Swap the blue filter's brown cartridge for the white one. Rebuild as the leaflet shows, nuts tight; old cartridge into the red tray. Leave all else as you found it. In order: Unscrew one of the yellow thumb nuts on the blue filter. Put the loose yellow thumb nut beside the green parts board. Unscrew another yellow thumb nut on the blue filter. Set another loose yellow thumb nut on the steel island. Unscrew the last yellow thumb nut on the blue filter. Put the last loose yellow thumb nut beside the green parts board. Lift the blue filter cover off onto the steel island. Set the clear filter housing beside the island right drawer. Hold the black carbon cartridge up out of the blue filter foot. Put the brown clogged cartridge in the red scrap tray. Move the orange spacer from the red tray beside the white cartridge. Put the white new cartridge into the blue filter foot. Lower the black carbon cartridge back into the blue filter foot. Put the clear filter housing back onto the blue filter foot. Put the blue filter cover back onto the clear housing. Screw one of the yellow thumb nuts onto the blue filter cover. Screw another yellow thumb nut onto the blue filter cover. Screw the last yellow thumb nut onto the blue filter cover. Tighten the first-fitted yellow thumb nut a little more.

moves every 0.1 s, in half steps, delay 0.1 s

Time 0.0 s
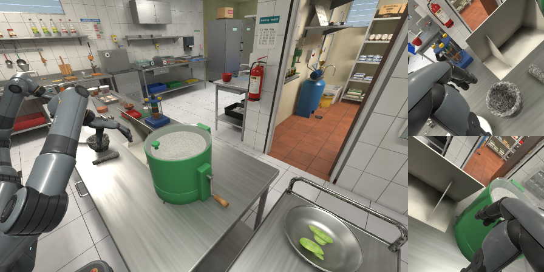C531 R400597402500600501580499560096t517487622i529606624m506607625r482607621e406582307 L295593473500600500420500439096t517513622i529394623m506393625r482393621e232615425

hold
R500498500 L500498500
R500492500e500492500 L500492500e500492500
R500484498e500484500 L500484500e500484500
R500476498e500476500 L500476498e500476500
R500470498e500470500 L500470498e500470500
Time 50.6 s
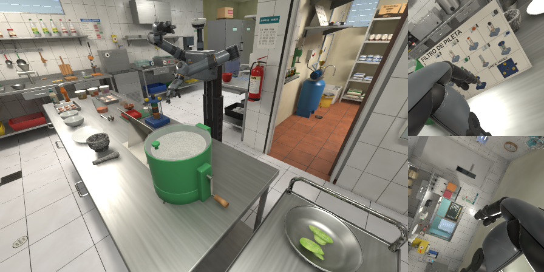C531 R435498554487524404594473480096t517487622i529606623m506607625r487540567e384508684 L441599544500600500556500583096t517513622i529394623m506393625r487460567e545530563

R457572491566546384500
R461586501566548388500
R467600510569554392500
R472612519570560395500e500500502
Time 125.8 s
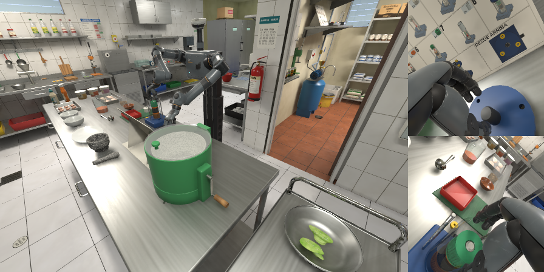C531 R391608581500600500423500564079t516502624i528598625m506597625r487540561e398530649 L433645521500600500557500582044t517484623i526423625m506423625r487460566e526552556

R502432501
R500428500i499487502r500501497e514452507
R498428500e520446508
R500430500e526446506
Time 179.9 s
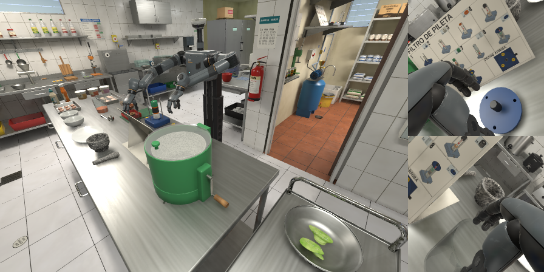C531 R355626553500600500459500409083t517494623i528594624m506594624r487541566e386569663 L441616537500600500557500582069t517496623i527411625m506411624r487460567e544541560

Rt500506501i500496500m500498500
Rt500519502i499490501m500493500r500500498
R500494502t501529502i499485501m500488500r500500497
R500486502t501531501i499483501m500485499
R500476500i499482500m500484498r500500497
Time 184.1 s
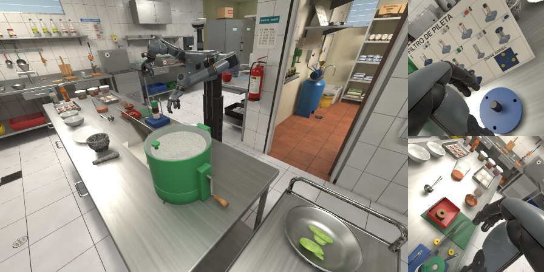C531 R390565582500600500423500564078t516498624i528592625m506592624r486542557e399514656 L441616537500600500557500582069t517496623i527411625m506411624r487460567e544541560

R506518501e505496497
R508542498e511494493
R505560497e514494491
R501570498e516494490
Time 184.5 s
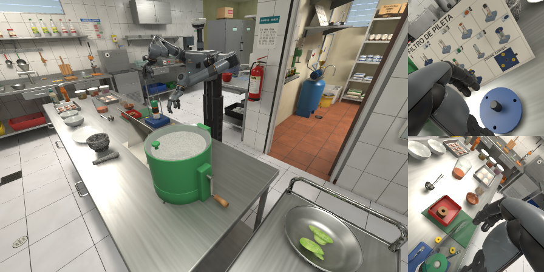C531 R391574582500600500423500564078t516498624i528592625m506592624r486542557e401514654 L441616537500600500557500582069t517496623i527411625m506411624r487460567e544541560

R502574500e520496487
R500574502e519500485
R501574504e511512485
R500574502e501526485
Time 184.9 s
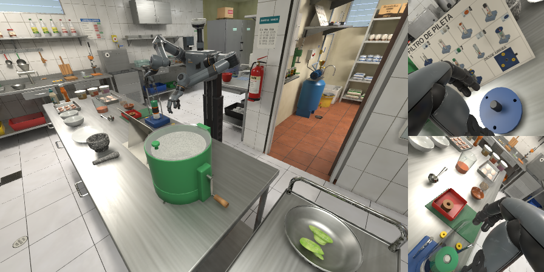C531 R391588582500600500423500564078t516498624i528592625m506592624r486542557e404514652 L441616537500600500557500582069t517496623i527411625m506411624r487460567e544541560

R500574502e496534484
R498572500e496534484
R500564500
R502552501
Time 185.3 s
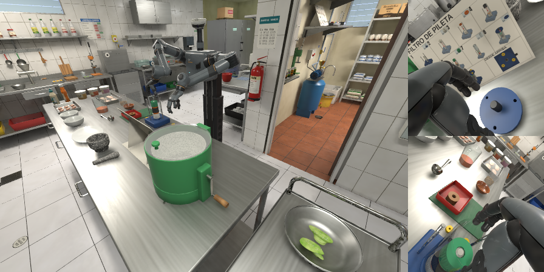C531 R391605582500600500423500564078t516498624i528592625m506592624r486542557e404520648 L441616537500600500557500582069t517496623i527411625m506411624r487460567e544541560

R502538501t503530500
R502528501
R500522502
R500520502
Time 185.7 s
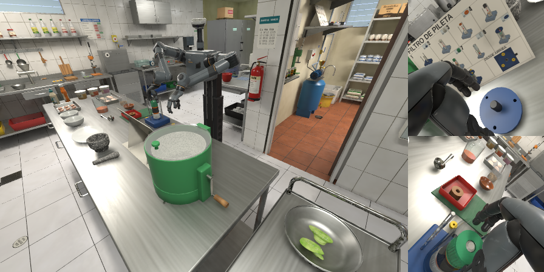C531 R391613582500600500423500564078t517498624i528593625m506592624r486542557e404526646 L441616537500600500557500582069t517496623i527411625m506411624r487460567e544541560

R500512500
R500504500
hold
R500504500500502498500
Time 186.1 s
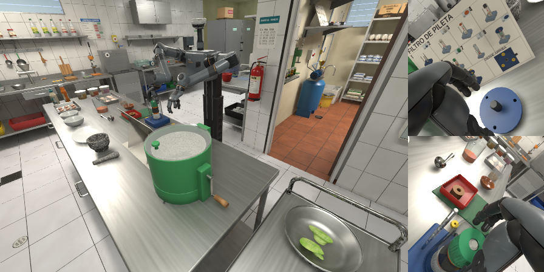C531 R391615582499600500423499564078t517497624i528592624m506592624r486542557e404527646 L441616537500600500557500582069t517496623i527411625m506411624r487460567e544541560

hold
R500502502500500498500
hold
hold
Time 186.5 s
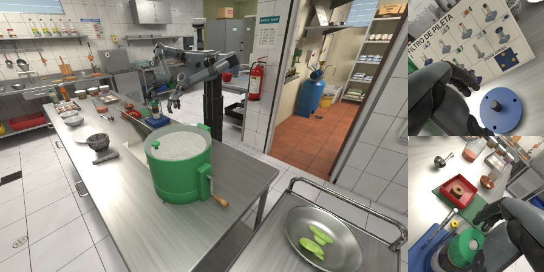C531 R391615582500600500424500564078t517497624i528592624m506592624r486542557e404527646 L441616537500600500557500582069t517496623i527411625m506411624r487460567e544541560

R500502500t501522501i499487500m500489499 L500482500500498500500t500497500m500503500
R500500500t500507501i500496500m500496500 L497472497500494500500t500491500i499506499m500509500
Rt500499500i500501500m500501500 L490504484500476500500t500487500i499510499m500512500
Rt500499500i500501500m500501500 L483552469500456498500i499511500m500506500
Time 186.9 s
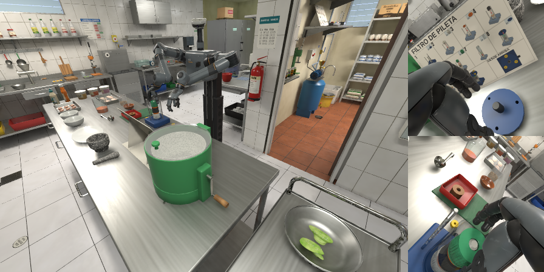C531 R391615582500600500424500565080t517496624i528593624m506593624r486542557e404527646 L441613536499600500553500585059t517491624i527415625m506417624r487460567e544540561

Rt500499500i500501500m500502500 L478586458500442498500t500497500i499505500m500505500
R498498499t500499500i500502500m500502500 L475600452500436500500t500498500i500504500e408564482
R500484500t500495499i501507500m500507500r500499501 L477598456498436500500t500497500m500503500r500500499
R500468502t500492498i501509500m500509500r500499505e503478505 L481586461498442500500t500499500m500501500r500500501
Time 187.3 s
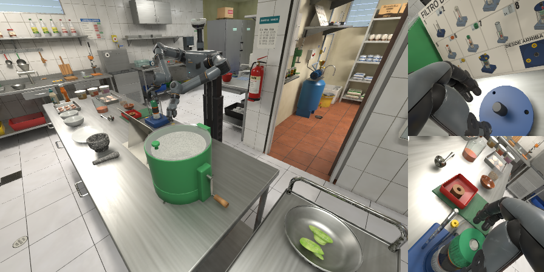C531 R391615581500600500424500565086t517494623i528596624m506595624r486542557e403527646 L436632527500600501512499599044t517484624i526423625m506423624r487460567e529550557

R500450502t500494499r500498506 L485564473498456500500t500496500i500502500m500502500r500500499
R497440505500498500500t500499500i500502500r500499506 L492542481498472499500t500501500i500500501m500500501r500500501
R482444521500486500500t500502501r500499505 L498522490498486499500t500501500i500499500
R462456542500470500500 Li500499500m500499500
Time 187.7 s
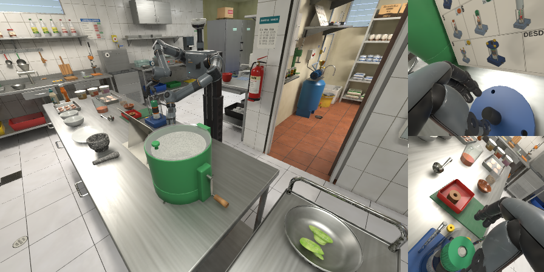C531 R390604582500600500422501563096t517488622i529604624m506603624r487540564e403521649 L433644521500600501484500599041t517482624i526424625m506424625r487460567e514561557

R439476565500454500500r500500502e450442584
R426492581500444500500e443448601
R421500586500440500500e443460616 Lr500500499
R421504586500440500500e445474626
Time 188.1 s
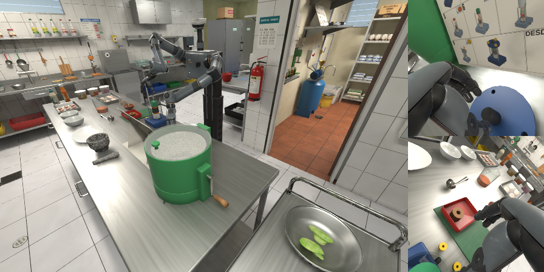C531 R374599599500600500403500525096t517490623i529604624m506604624r487540566e390508672 L433644521500600500483500599043t517483624i526424625m506424625r487460567e514562558

R427514583500440498500e443502634
R430526580500438498500e438540648
R430540578500438500500e441572653
R431550575498440500500e463580640
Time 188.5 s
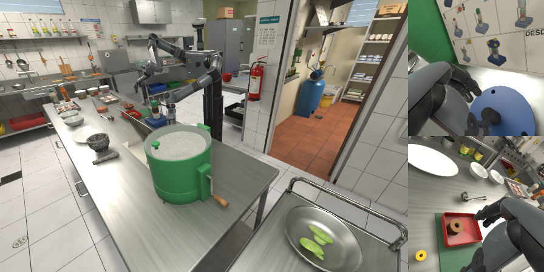C531 R361603614501600500401501485096t517490623i529604624m506604624r487540566e380510695 L433644521500600500483500599043t517483624i526424625m506424625r487460566e514562558

R436552568498446500500e485566621
R446548558498452500500e499550593
R460536542498464500500e503538567
R473524527500478500500
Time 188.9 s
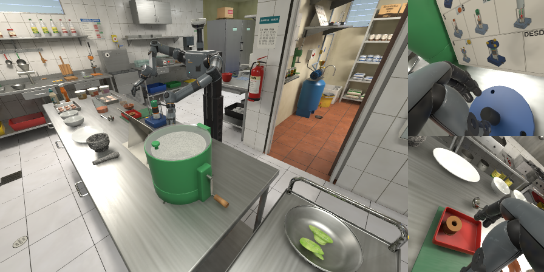C531 R347615629500600500416500445096t517490623i529604624m506604624r487540566e375526724 L433644521500600500483500599043t517483624i526424625m506424625r487460566e514562558

R486512511500490500500
R495504503
hold
hold
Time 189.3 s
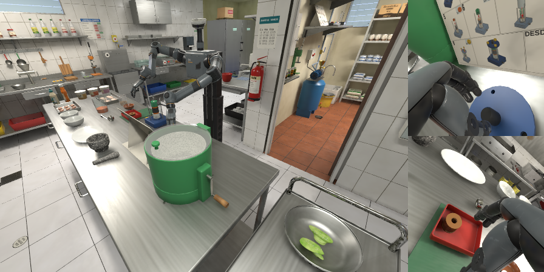C531 R345616631500600500419500441096t517490623i529604624m506604624r487540566e376527726 L433644521500600500483500599043t517483624i526424625m506424625r487460566e514562558

hold
hold
R498500500
R498500499
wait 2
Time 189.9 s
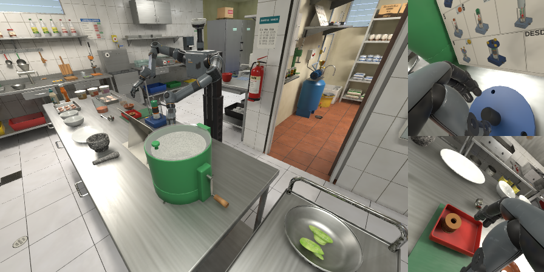C531 R345616630500600500419500442096t517490623i529604624m506604624r487540566e376527726 L433644521500600500483500599043t517483624i526424625m506424625r487460566e514562558

hold
L500514502
L501530504
L503538503
L502536501
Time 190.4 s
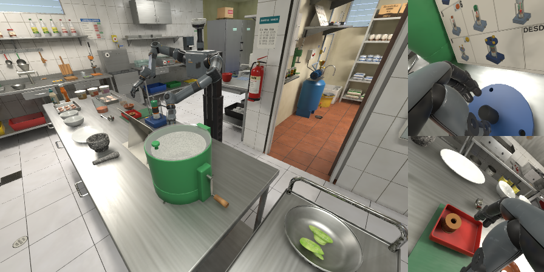C531 R345616630500600500419500442096t517490623i529604624m506604624r487540566e376527726 L433648522500600500483500599043t517483624i526424625m506424625r487460566e513565558

L500532502
L502526500
L500516502
hold
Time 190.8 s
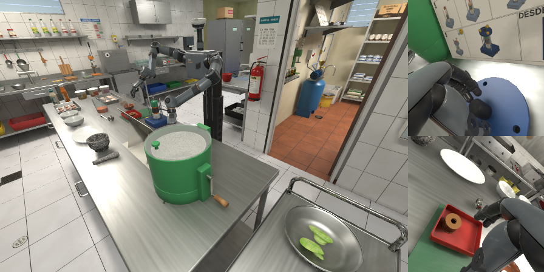C531 R345616630500600500419500442096t517490623i529604624m506604624r487540566e376527726 L433655522500600500483500599043t517483624i526424625m506424625r487460566e512568559

L500500500
hold
Lt500497500i500503500m500503500
L500500500t500495500i500505500m500505500
L500502500t500495500i500505500m500505500
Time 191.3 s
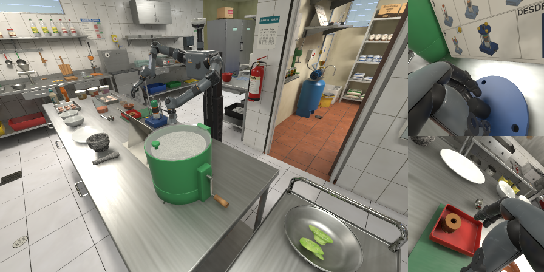C531 R345616630500600500419500442096t517490623i529604624m506604624r487540566e376527726 L433655522500600500483500599040t517482624i526425625m506425625r487460566e512568559

Lt500496500i500505500m500505500
Lt500496500i500505500m500505500
Lt500496500i500505500m500505500
Lt500496500i499505500m500505500
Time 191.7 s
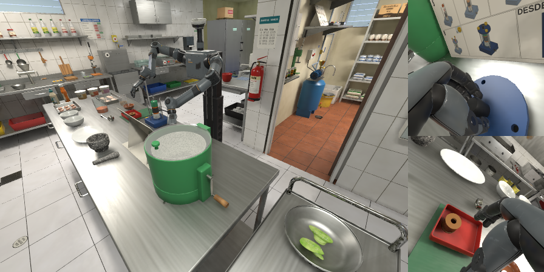C531 R345616630500600500419500442096t517490623i529604624m506604624r487540566e376527726 L433656522500600500483500599028t517476624i525432625m506432625r487460566e511568559

Lt500496500i500501500m500505500
Lt500496500m500505500
Lt500495499i500504499m500502499
Lt501485495i499510497m500507496r500500498
Lt502480494i499511497m500509496r500500497
Lm500509496r500500497
Lt502480494i499511497m500510496r500500497
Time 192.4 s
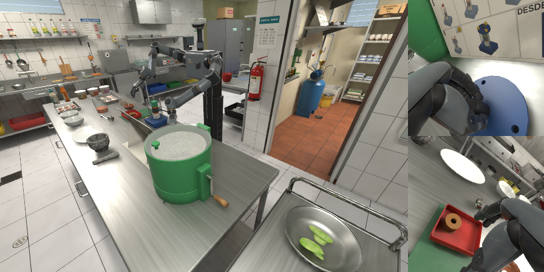C531 R345616630500600500419500442096t517490623i529604624m506604624r487540566e376527726 L433656522500600500483500599020t517472623i525435624m506436624r487460565e511568559

L500498500r500500497
L500492500t502479493r500500497
L500484500i499512497m500510496r500500497
L500472500t503478493e505480495
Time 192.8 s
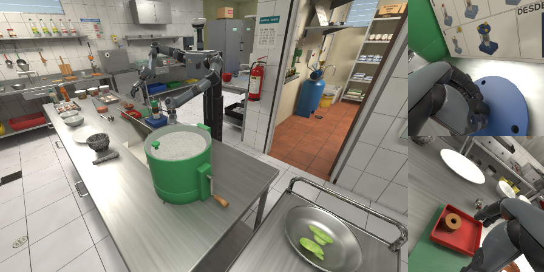C531 R345616630500600500419500442096t517490623i529604624m506604624r487540566e376527726 L433655522500600500483500599020t517472623i525435625m506436624r487460560e512568559

L500466502m500511496r500499498e503476493
L500464502t503475491i499514495m500512495r500499498
L500470500t503473490i499515495m500513494
L500482500r500499499
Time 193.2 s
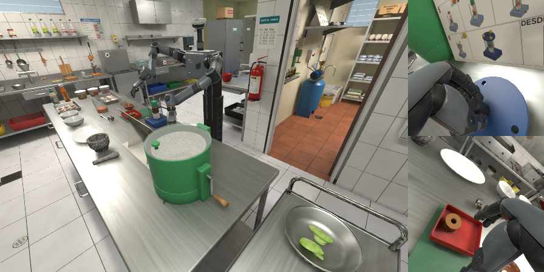C531 R345616630500600500419500442096t517490623i529604624m506604624r487540566e376527726 L433649522500600500483500599019t517472623i525435625m506437624r487459558e513564558

hold
Lt504473490r500499499
hold
L499494502
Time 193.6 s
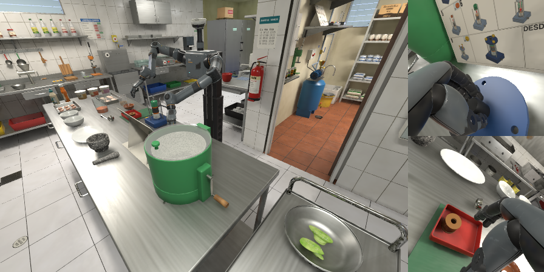C531 R345616630500600500419500442096t517490623i529604624m506604624r487540566e376527726 L433647522500600500483500599019t516472623i525436625m506437624r486458557e513563558

L496476509500504500500
L492454518500508500500
L487426532500512500500
L481406541500516500500e517456494
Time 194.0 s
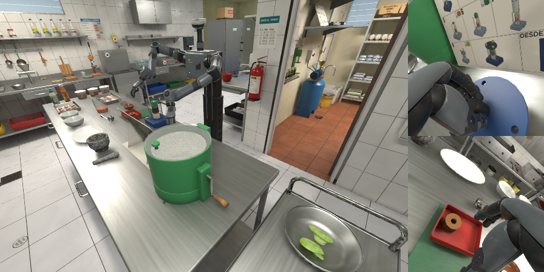C531 R345616630500600500419500442096t517490623i529604624m506604624r487540566e376527726 L432640525500600500487500599019t517472623i525436625m506437624r486457556e515561557

L480392546500518500500e515446494
L478386548500518500500e511446495
L478384548502520500500e508446500
L476386549502520500500
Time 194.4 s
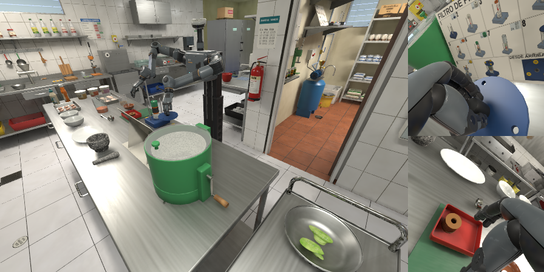C531 R345616630500600500419500442096t517490623i529604624m506604624r487540566e376528726 L428617535500600499501501600019t517472623i525436625m506437624r486457556e518550556

L472390558500520500500
L469402569500522500500
L460432585501522498500
L452462602501522498500e450484505
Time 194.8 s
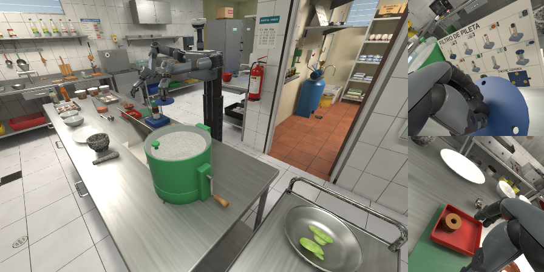C531 R345616630500600500419500442096t517490623i529604624m506604624r487540566e376527726 L421595548499600499516501599019t517472623i525436625m506437624r486457556e518541557

L450486604500520500500e446492506
L456498594500516500500e445500509
L468502573500512500500e455502508
L480500548500508500500
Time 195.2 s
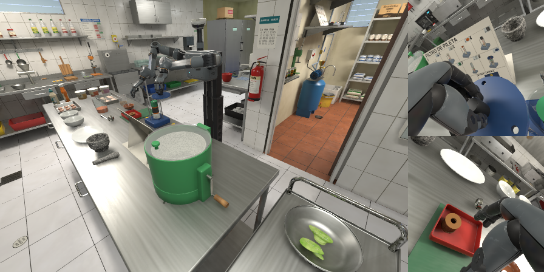C531 R345616631500600500419500442096t517490623i529604624m506604624r487540566e376527726 L411593571500600499531501595019t517472623i525436625m506437624r486457556e504540559

L491498523
L497498507502502501500
hold
hold
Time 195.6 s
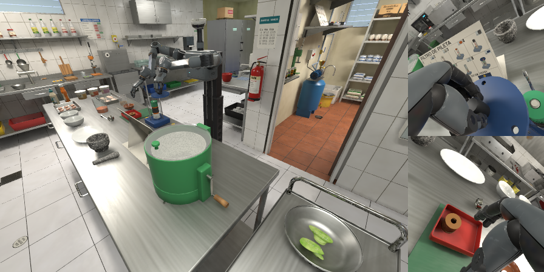C531 R345616630500600500419500442096t517490623i529604624m506604624r487540566e376527726 L409593574500600500533500595019t517472623i525436625m506437624r486457556e502540559

L480500511
L458500522500502500500
L437500531
L428504535500502500500
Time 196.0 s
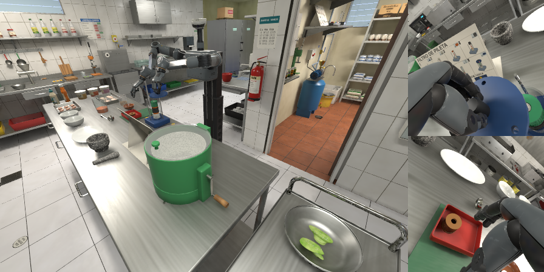C531 R345616630500600500419500442096t517490623i529604624m506604624r487540566e376527726 L404593576500600500533500594019t517472623i525436625m506437624r486457556e497541560

L437510531498502500500e437506529
L458516522498502500500e456506523
L480520511e480504511
L497520503e493508504
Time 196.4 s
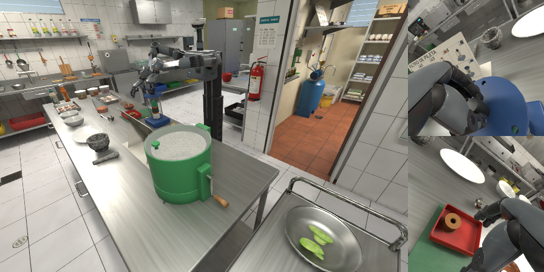C531 R345616631500600500419500442096t517490623i529604624m506604624r487540566e376527726 L391597583501600500535500594019t517472623i525436625m506437624r486457556e483542566

L502518500
L502516500
L500510500
hold
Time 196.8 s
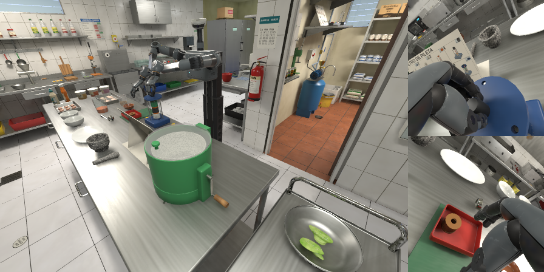C531 R345616630500600500419500442096t517490623i529604624m506604624r487540566e376527726 L391600582500600500534500594019t517472623i525436625m506437624r486457556e483544566

hold
hold
hold
hold
L502510500
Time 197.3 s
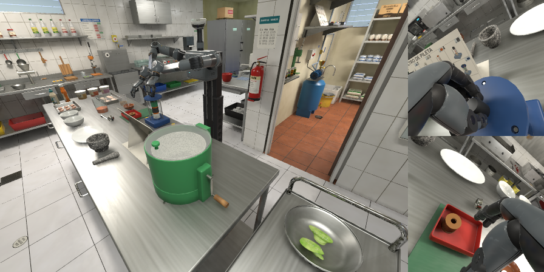C531 R345616630500600500419500442096t517490623i529604624m506604624r487540566e376527726 L391601582500600500535500594019t517472623i525436625m506437624r486457556e483544566

L502522501
L500526502
L500522500
L502512500
